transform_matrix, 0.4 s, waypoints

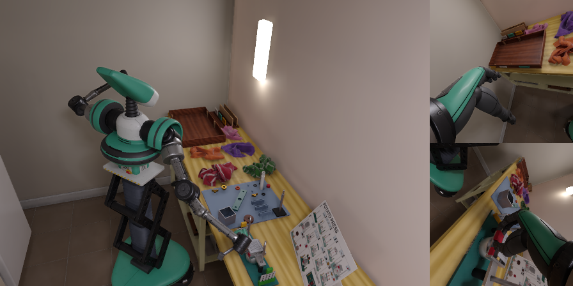R -89 -704 936, 36 -24 -90, 62 78 4, 23, tips 16 27 124, 23 65 125, 6 65 125, -10 43 56, -22 42 50. L 394 314 1250, 0 0 -100, -100 0 0, 96, tips 15 12 123, 21 -106 124, 4 -106 125, -13 -107 122, -28 -104 102. Base. Camera -960 -1010 2044, 75 41 -52, 50 -86 4
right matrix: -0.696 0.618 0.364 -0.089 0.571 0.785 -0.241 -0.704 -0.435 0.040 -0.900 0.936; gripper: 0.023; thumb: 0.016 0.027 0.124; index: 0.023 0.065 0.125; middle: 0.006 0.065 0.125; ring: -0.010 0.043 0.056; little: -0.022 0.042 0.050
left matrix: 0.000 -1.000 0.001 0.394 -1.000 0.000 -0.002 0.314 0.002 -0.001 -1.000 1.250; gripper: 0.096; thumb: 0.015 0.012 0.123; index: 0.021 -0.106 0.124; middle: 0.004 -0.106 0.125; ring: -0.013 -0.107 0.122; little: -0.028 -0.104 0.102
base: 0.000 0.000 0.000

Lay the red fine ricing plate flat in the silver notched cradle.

right matrix: -0.697 0.618 0.365 -0.091 0.570 0.785 -0.241 -0.706 -0.435 0.040 -0.899 0.930; gripper: 0.009; thumb: 0.017 0.046 0.119; index: 0.023 0.055 0.122; middle: 0.005 0.055 0.121
left matrix: 0.000 -1.000 0.000 0.394 -1.000 0.000 0.000 0.314 0.000 0.000 -1.000 1.250
